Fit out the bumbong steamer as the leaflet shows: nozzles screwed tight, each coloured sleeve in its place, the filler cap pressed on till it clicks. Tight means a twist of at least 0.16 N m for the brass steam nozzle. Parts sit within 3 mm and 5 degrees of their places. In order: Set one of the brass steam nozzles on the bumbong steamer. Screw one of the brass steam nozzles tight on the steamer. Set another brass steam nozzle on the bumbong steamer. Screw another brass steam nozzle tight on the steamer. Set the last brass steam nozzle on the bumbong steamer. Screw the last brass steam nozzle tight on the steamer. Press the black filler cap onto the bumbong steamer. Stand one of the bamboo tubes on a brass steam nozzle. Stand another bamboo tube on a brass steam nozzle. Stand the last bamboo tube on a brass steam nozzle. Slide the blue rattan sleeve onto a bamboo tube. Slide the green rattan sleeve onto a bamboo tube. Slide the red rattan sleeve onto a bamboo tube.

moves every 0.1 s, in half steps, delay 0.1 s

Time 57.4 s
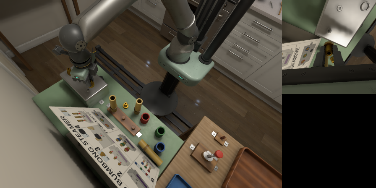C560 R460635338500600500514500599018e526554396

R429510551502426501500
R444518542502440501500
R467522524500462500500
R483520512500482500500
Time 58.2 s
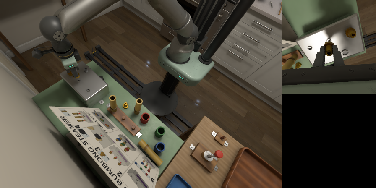C560 R442640351500600500451500587018e514563403

R501502498501500498500
R501510498
R500524500
R502538501
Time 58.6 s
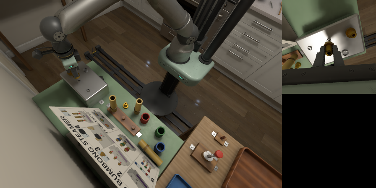C560 R443641350500600500451500587018e514563403

R500544500
R500540500
R500528500
R500514500
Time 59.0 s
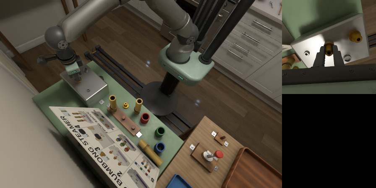C560 R443650351500600501451500587018e512566402

R500506500
hold
hold
R500504500500526500500
R500504500500556500500
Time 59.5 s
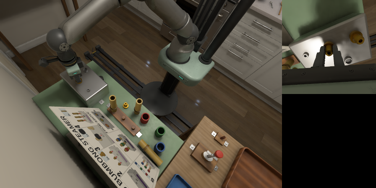C560 R443651351500600500453500588018e512566402

R500504500500582500500
R500504500500602500500
R500504500500610500500
R500504500500612500500
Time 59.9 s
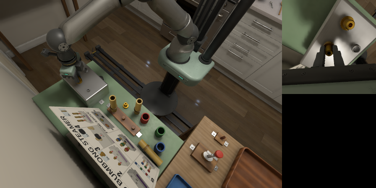C560 R443651351501600500517500598018e514565399

R500504500500614500500
R500504500500614500500
R500504500500612500500
R500504500500612500500
